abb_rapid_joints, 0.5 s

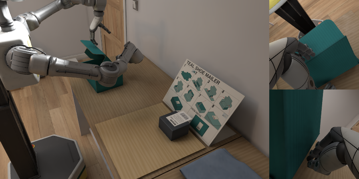R joints 67 31 -59 72 124 -61 -68, 658 39 86, -10 36 -93, -23 90 37, 0, tips 18 44 134, 25 55 136, 6 53 135, -12 55 131. L joints 96 48 -65 110 116 -98 -92, 569 87 317, 47 3 -88, 88 6 47, 99, tips 9 7 134, 25 -109 135, 6 -109 135, -11 -110 131. Torso joints 700. Base. Camera 143 -1246 857, 37 73 -57, 89 -45 0
T_ROB_R: MoveAbsJ [66.6,30.7,-58.9,71.7,123.8,-61.3,-68.3], vmax, fine, tool0;
T_ROB_R: g_MoveTo 0.0;
T_ROB_R: Set_thumb [17.6,44.5,133.9];
T_ROB_R: Set_index [24.8,55.2,135.8];
T_ROB_R: Set_middle [6.5,53.2,135.1];
T_ROB_R: Set_ring [-11.7,55.3,131.5];
T_ROB_L: MoveAbsJ [95.8,48.5,-64.7,109.6,116.1,-97.7,-91.6], vmax, fine, tool0;
T_ROB_L: g_MoveTo 99.4;
T_ROB_L: Set_thumb [9.2,6.8,133.9];
T_ROB_L: Set_index [25.2,-108.8,135.2];
T_ROB_L: Set_middle [6.2,-108.9,135.3];
T_ROB_L: Set_ring [-11.1,-109.5,130.8];
Set_torso [699.6];
Set_base [0.0,0.0,0.0];

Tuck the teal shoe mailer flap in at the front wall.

T_ROB_R: MoveAbsJ [66.3,31.4,-59.1,73.3,123.6,-60.6,-67.6], vmax, fine, tool0;
T_ROB_R: g_MoveTo 0.5;
T_ROB_R: Set_thumb [17.6,47.1,133.1];
T_ROB_R: Set_index [24.1,52.3,134.7];
T_ROB_R: Set_middle [6.5,53.0,135.0];
T_ROB_R: Set_ring [-11.7,55.9,131.4];
T_ROB_L: MoveAbsJ [91.5,49.9,-65.6,122.8,113.3,-91.9,-82.9], vmax, fine, tool0;
T_ROB_L: g_MoveTo 99.3;
T_ROB_L: Set_thumb [8.8,6.6,133.9];
T_ROB_L: Set_middle [6.2,-109.1,135.3];
T_ROB_L: Set_ring [-11.1,-109.7,130.8];
Set_base [0.0,0.1,0.0];
